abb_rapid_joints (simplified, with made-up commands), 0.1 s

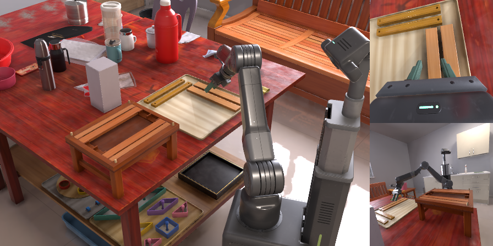R joints 66 55 50 34 55 126, 404 -650 66, 57 -16 -81, -41 -90 -11, 49. Torso joints 295. Base. Camera -37 1224 1201, 24 -79 -57, -96 -28 -1
MoveAbsJ [65.8,54.7,50.3,33.6,54.8,125.9], v10, fine, tool0;
g_MoveTo 49.0;
Set_torso [295.1];
Set_base [0.0,0.0,0.0];

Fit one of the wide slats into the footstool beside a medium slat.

MoveAbsJ [67.5,57.3,46.4,37.6,61.2,127.0], v200, fine, tool0;
